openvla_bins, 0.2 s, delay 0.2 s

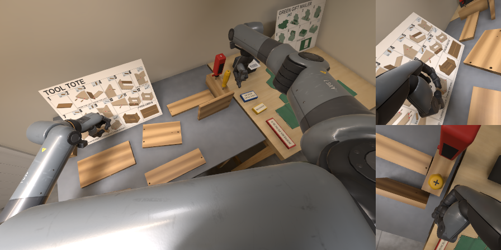R 265 -201 714, 12 99 7, -9 -6 99, 0, tips 23 44 80, 24 47 124, 6 44 75, -13 40 67. L -377 22 649, 1 43 90, -29 87 -41, 0, tips 17 -35 107, 25 -53 109, 6 -45 64, -14 -43 57. Base. Head -9 62. Camera 698, 0 -46 -89

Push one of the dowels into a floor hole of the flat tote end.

128 128 128 128 128 128 0 128 128 128 128 128 128 128 128 128 128 128 128 154 125 143 128 123 118 0 128 128 128 128 128 128 128 128 128 128 128 128 128 128 128 128 128
